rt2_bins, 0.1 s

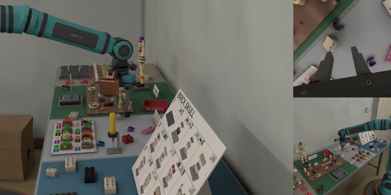R 609 196 79, 2 -1 -100, 91 -42 2, 37. Base. Camera 591 -1406 641, 7 94 -32, 100 -7 0

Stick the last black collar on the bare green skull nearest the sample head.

0 131 135 123 128 128 130 168 128 128 128
